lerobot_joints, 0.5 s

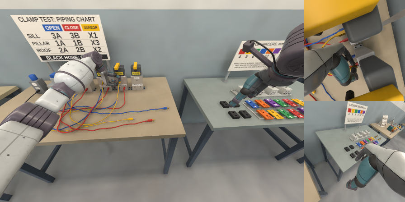R joints 126 83 -81 139 68 -104 114, 540 -392 258, 14 17 -98, 50 -86 -7, 60, tips 22 3 153, 21 113 154, 9 54 92. L joints 97 26 -46 53 70 -88 118, 991 195 99, 23 -83 -51, 2 -52 85, 0, tips 24 -43 134, 27 -71 136, 9 -56 79. Torso joints 420. Base. Head -4 40. Camera 226 -6 532, 76 -5 -64, -7 -100 0
{"right_j1.pos": 126.4, "right_j2.pos": 83.1, "right_j3.pos": -80.6, "right_j4.pos": 138.6, "right_j5.pos": 68.5, "right_j6.pos": -104.3, "right_j7.pos": 113.5, "right_grip.pos": 51, "right_thumb_x.pos": 21.6, "right_thumb_y.pos": 2.5, "right_thumb_z.pos": 152.8, "right_index_x.pos": 21.4, "right_index_y.pos": 112.9, "right_index_z.pos": 154.5, "right_middle_x.pos": 9.0, "right_middle_y.pos": 53.8, "right_middle_z.pos": 92.3, "left_j1.pos": 97.0, "left_j2.pos": 26.3, "left_j3.pos": -46.5, "left_j4.pos": 53.3, "left_j5.pos": 70.5, "left_j6.pos": -87.5, "left_j7.pos": 117.9, "left_grip.pos": 0, "left_thumb_x.pos": 23.8, "left_thumb_y.pos": -43.2, "left_thumb_z.pos": 133.6, "left_index_x.pos": 27.0, "left_index_y.pos": -70.6, "left_index_z.pos": 136.0, "left_middle_x.pos": 8.9, "left_middle_y.pos": -55.7, "left_middle_z.pos": 78.6, "t1.pos": 420.3, "forward.pos": 0.0, "left.pos": 0.0, "turn_left.pos": 0.0, "pan.pos": -4.0, "tilt.pos": 40.0}

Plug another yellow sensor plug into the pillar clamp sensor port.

{"right_j1.pos": 126.4, "right_j2.pos": 83.0, "right_j3.pos": -80.6, "right_j4.pos": 138.5, "right_j5.pos": 68.4, "right_j6.pos": -104.3, "right_j7.pos": 113.6, "right_grip.pos": 51, "right_thumb_x.pos": 21.5, "right_thumb_y.pos": 2.6, "right_thumb_z.pos": 152.8, "right_index_x.pos": 21.4, "right_index_y.pos": 113.1, "right_index_z.pos": 154.5, "right_middle_x.pos": 9.0, "right_middle_y.pos": 54.2, "right_middle_z.pos": 91.9, "left_j1.pos": 98.2, "left_j2.pos": 25.0, "left_j3.pos": -46.6, "left_j4.pos": 50.0, "left_j5.pos": 70.2, "left_j6.pos": -87.1, "left_j7.pos": 116.2, "left_grip.pos": 0, "left_thumb_x.pos": 26.9, "left_thumb_y.pos": -61.7, "left_thumb_z.pos": 124.1, "left_index_x.pos": 31.1, "left_index_y.pos": -51.3, "left_index_z.pos": 123.6, "left_middle_x.pos": 8.9, "left_middle_y.pos": -55.7, "left_middle_z.pos": 79.0, "t1.pos": 420.5, "forward.pos": 0.1, "left.pos": 0.0, "turn_left.pos": 0.0, "pan.pos": -4.1, "tilt.pos": 40.0}
